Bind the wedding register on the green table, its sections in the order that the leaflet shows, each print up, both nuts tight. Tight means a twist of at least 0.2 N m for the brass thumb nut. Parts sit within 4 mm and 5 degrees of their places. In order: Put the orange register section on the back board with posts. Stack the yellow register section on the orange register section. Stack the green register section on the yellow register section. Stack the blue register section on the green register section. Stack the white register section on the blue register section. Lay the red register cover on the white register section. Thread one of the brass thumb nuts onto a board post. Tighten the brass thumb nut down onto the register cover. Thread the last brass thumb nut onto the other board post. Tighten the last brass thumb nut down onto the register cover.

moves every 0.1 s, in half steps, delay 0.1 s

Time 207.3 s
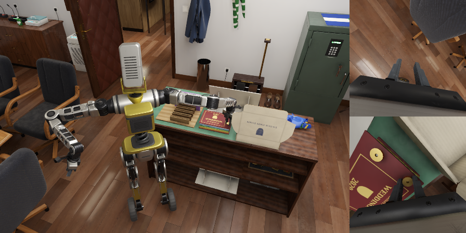C539 R597828623500600500550501414025e554740575 L328805488454589492466491594033e305741544

R501500498498600499500
R501500498500612500500e502496504
R501500498500612500500
R501500498499614502500
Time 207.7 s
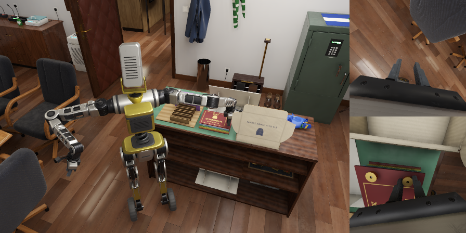C539 R597828623500600500469500405025e554739576 L328805488454589492466491594033e305741544

R501500498500614500500e503492507
R501500498498614499500
R501500498500614500500
R501500498500612500500e503490509
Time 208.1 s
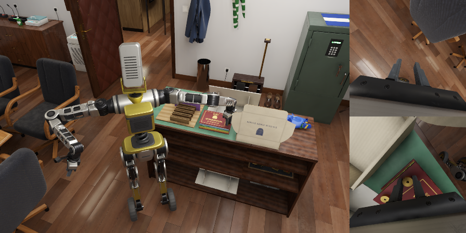C539 R597828623500600501407500462025e555736578 L328805488454589492466491594033e305741544

R501500498499612502500
R501500498500614500500
R501500498499614502500e502490511
R501502498499612502500
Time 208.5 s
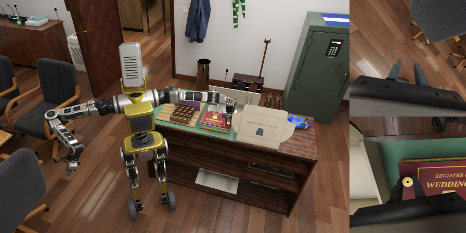C539 R597828623500600500407500536025e555733580 L328805488454589492466491594033e305741544

R501500498500612500500
R501500498500614500500e503486514
R499502497499614502500
R499502497500614500500
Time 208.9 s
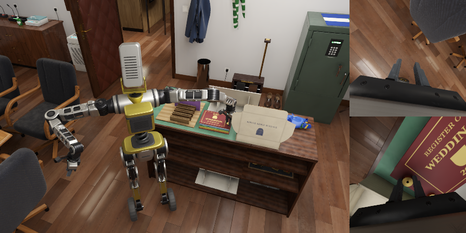C539 R597828623500600500467500594025e555730583 L328805488454589492466491594033e305741544

R500502500500612500500e501488516
R500502500499612502500
R500502500499594502500
R500500500500550500500
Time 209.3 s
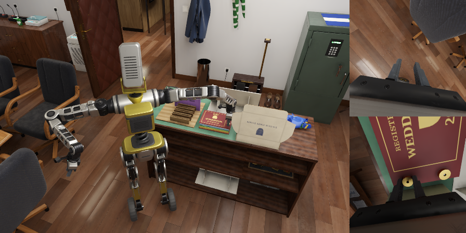C539 R597828622500600500549500587025e555727587 L328805488454589492466491594033e305741544

R500500500500516500500
hold
hold
R500500500500498500510
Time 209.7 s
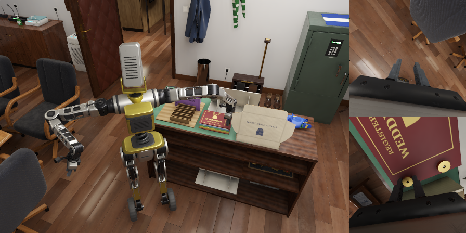C539 R597828622500600500552500585025e555726587 L328805488454589492466491594033e305741544

R500500500500498500508
hold
hold
R500500500500482500500
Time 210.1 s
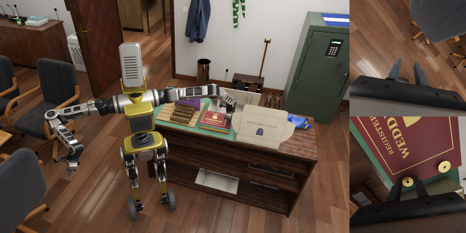C539 R597828622500600500551500586033e555726587 L328805488454589492466491594033e305741544

R500500500500438500500e500512486
R500500500500402500500
R500500500500390500500
R500500500500388500500e500518483
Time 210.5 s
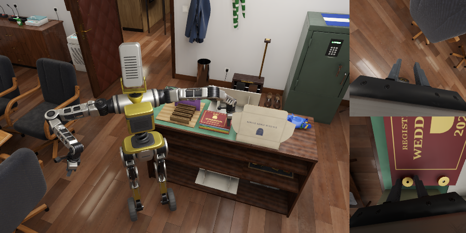C539 R597828623500600500490500599033e555729584 L328805488454589492466491594033e305741544

R498500499500388500500
R501500498500388500500
R501500498500386500500e499518484
R500500500500386500500
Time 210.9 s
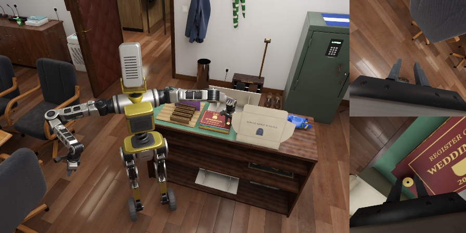C539 R598828622500600500418500557033e555733581 L328805488454589492466491594033e305741544

R500500500500388500500
R500500500500388500500
R500500500500388500500e500516490
R500500500500388500500
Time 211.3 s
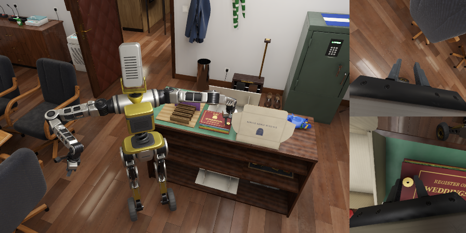C539 R597828622500600500403500474033e555735578 L328805488454589492466491594033e305741544

R500500500500386500500
R499500502500386500500e496514488
R500500500500388500500
R500500500500388500500
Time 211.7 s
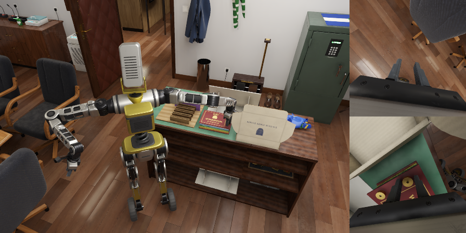C539 R597828622500600500457500410033e554738576 L328805488454589492466491594033e305741544

R500500500500388500500e501512496
R500500500500388500500
R500500500500386500500
R499500502500404500467e498510499
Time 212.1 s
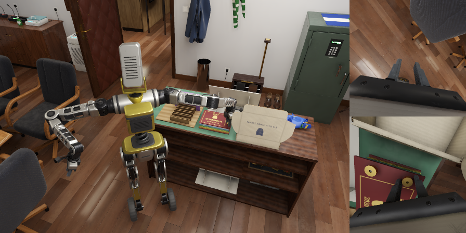C539 R597828622500600500541500409033e554740575 L328805488454589492466491594033e305741544

R500500500500450500500
R501500498500486500500
hold
R500500500500518500500
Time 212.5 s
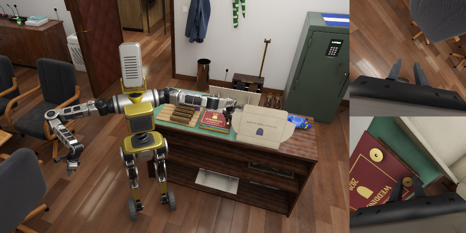C539 R597828623500600500561500420026e554741575 L328805488454589492466491594033e305741544

R500500500500562500500
R500500500500600500500e502494504
R501500498500612500500
R501500498500612500500
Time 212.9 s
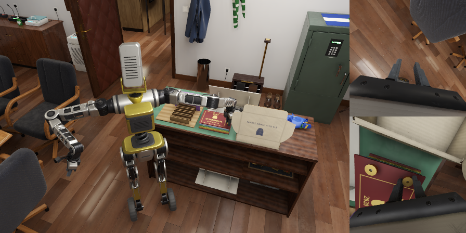C539 R597828623500600500490500401026e554739576 L328805488454589492466491594033e305741544

R501500498500612500500e503492507
R501500498500614500500
R501500498500614500500e501490506
R501500498500612500500
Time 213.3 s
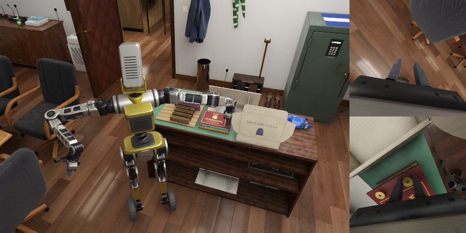C539 R597828623500600500418500443026e554737577 L328805488454589492466491594033e305741544

R501500498500612500500e501492506
R501500498500614500500
R501500498500614500500
R501500498500612500500
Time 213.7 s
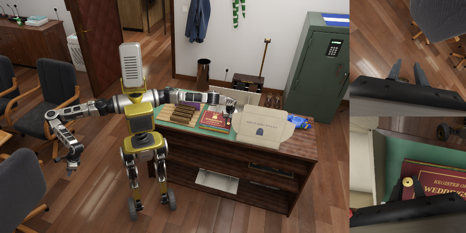C539 R597828623500600500403500526026e555734579 L328805488454589492466491594033e305741544

R501500498500612500500e500488507
R501500498500614500500
R501500498500614500500
R501500498500612500500e500488510
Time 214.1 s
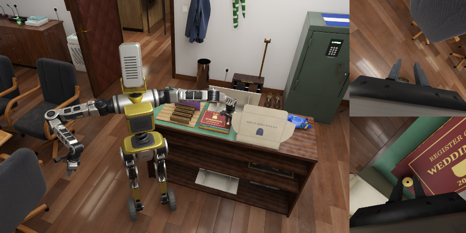C539 R597828623500600500448500585026e555731582 L328805488454589492466491594033e305741544

R500500500500612500500
R500500500500612500500
R500500500500614500500
R500500500500596500500e499488512
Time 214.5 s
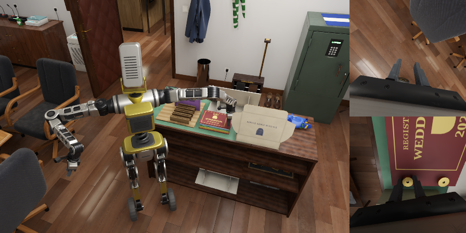C539 R597828623500600500539500592026e555728586 L328805488454589492466491594033e305741544

R500500500500550500500
hold
hold
R500500500500500500510
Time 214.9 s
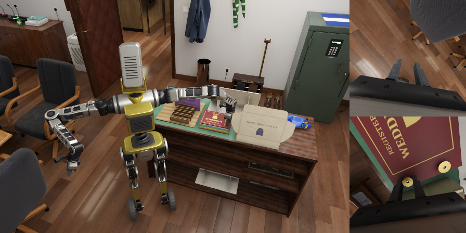C539 R597828623500600500551500586026e555727587 L328805488454589492466491594033e305741544

R500500500500500500507
R500500500500496500500
R500500500500460500500
R500500500500416500500
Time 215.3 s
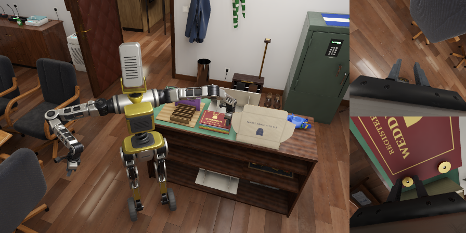C539 R597828622500600500540500592033e555728586 L328805488454589492466491594033e305741544

R500500500500394500500e498514479
R500500500500388500500
R498500499500388500500
R500500500500388500500e498518482
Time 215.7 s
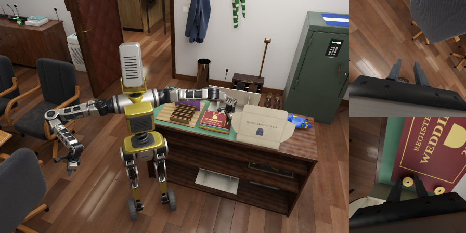C539 R597828622500600500459500591033e555730583 L328805488454589492466491594033e305741544

R500500500500386500500
R501500498500386500500
R500500500500388500500
R500500500500388500500e499518487
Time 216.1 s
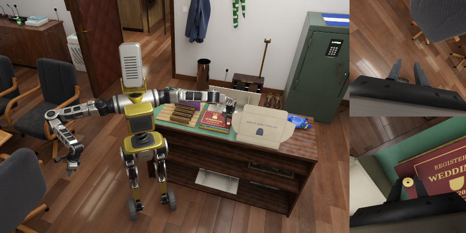C539 R597828622500600500404500527033e555734580 L328805488454589492466491594033e305741544

R500500500500388500500
R500500500500388500500
R500500500500388500500
R499500502499388502500e497514491
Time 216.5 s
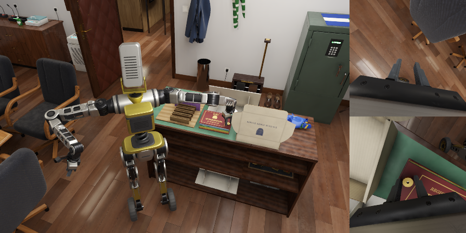C539 R597828622500600500423500436033e554736578 L328805488454589492466491594033e305741544

R500500500500386500500
R500500500500386500500
R500500500500388500500e499510494
R499500502500388500500
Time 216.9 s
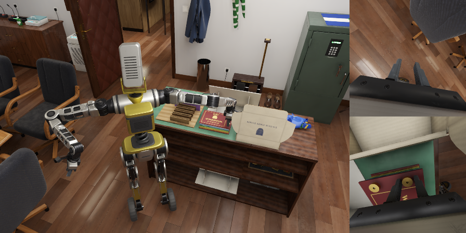C539 R597828623500600500488500401033e554739576 L328805488454589492466491594033e305741544

R501500498500388500500e501510496
R500500500500390500467
R500500500500426500500
R500500500500472500500
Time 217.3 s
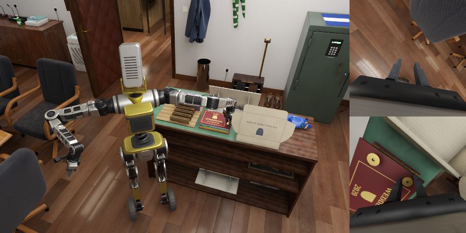C539 R597828623500600500558500419025e554740575 L328805488454589492466491594033e305741544

hold
R500500500500502500500
R500500500500538500500e501502503
R500500500500584500500
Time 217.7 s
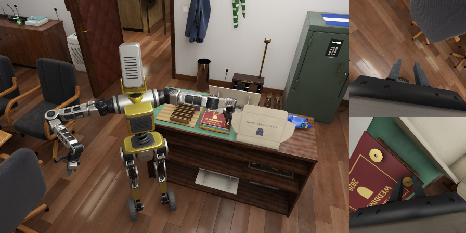C539 R597828622500600500550500414025e554740575 L328805488454589492466491594033e305741544

R500500500500608500500e502496504
R500500500499612502500
R500500500499614502500
R501500498500614500500e501492503
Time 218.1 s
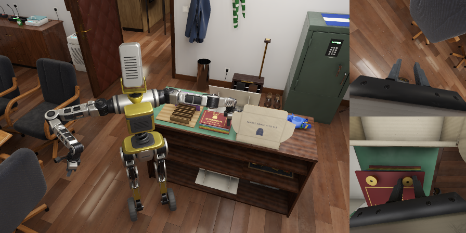C539 R597828623500600500469500405025e554738576 L328805488454589492466491594033e305741544

R501500498500612500500
R501500498500612500500
R501500498500614500500e501490506
R500500500499614502500
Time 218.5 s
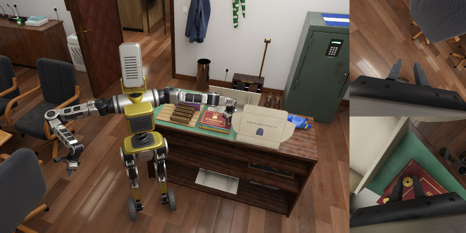C539 R597828623500600500407500462025e554736578 L328805488454589492466491594033e305741544

R500500500499612502500
R500500500500612500500e502488508
R501500498500614500500
R501500498500614500500
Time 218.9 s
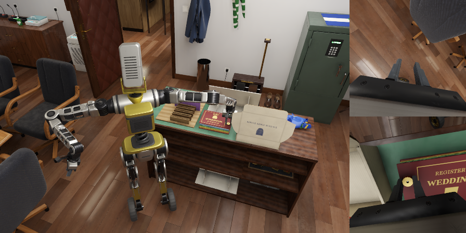C539 R597829623500600500417500555025e555733580 L328805488454589492466491594033e305741544

R500500500500612500500e500486510
R500502500500612500500
R500502500500614500500
R500502500500614500500e501488516
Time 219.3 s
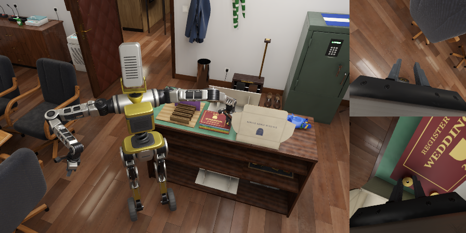C539 R597829622500600500488500599025e555730583 L328805488454589492466491594033e305741544

R500502500500612500500
R500502500502608501500
R500502500502574501500
R500500500500528500500
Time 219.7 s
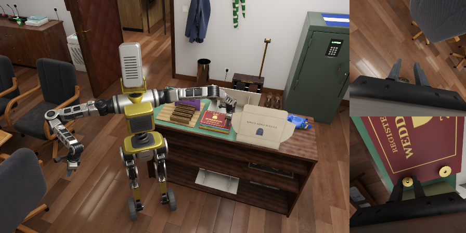C539 R597829622500600500549500587025e555727587 L328805488454589492466491594033e305741544

hold
R500500500500500500500
R500500500500500500510
R500500500500500500508
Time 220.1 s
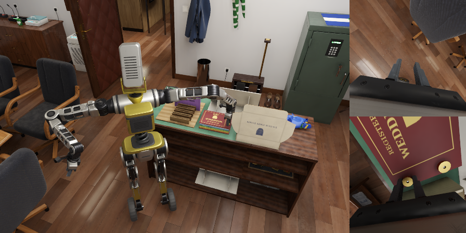C539 R597829622500600500551500586035e555727587 L328805488454589492466491594033e305741544

R500500500500496500500
R500500500500462500500e499508487
R500500500500416500500
R500500500500392500500
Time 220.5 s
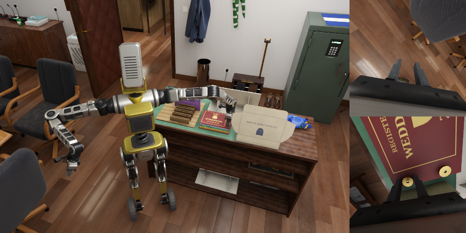C539 R597829622500600500522500598033e555729585 L328805488454589492466491594033e305741544

R500500500500388500500e500518483
R500500500500388500500
R500500500500388500500
R498500499500388500500e499516484
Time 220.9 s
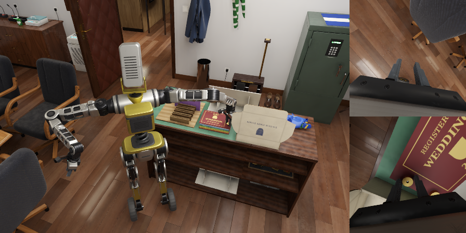C539 R597829622500600500432500573033e555732582 L328805488454589492466491594033e305741544

R500500500500388500500
R500500500500386500500
R500500500500386500500e500516490
R500500500500388500500
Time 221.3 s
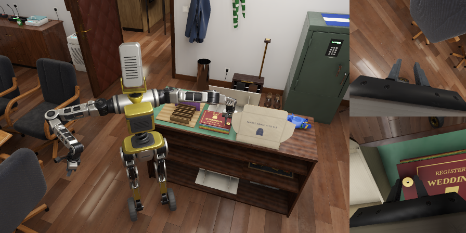C539 R597829622500600500400500506033e555735579 L328805488454589492466491594033e305741544

R501500498500388500500
R500500500500388500500e500516493
R499500502500388500500
R500500500500386500500
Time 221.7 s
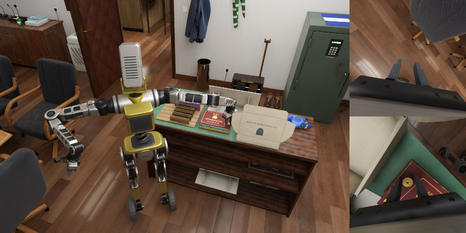C539 R597829623500600500430500428033e554738577 L328805488454589492466491594033e305741544

R500500500500386500500e498514492
R500500500500388500500
R500500500500388500500
R500500500500388500500
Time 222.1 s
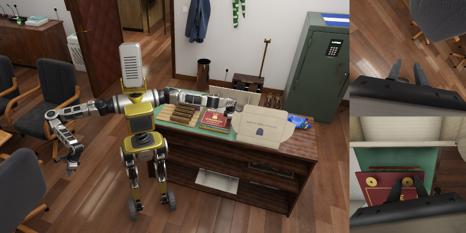C539 R597829622500600500520500402033e554740575 L328805488454589492466491594033e305741544

R500500500500390500467e498512496
R500500500500426500500
R500500500500472500500
hold
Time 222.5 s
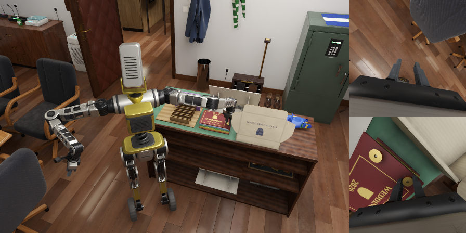C539 R597829622500600500560500420026e554741575 L328805488454589492466491594033e305741544

R500500500500502500500
R500500500500538500500
R500500500500586500500e502496504
R500500500500608500500
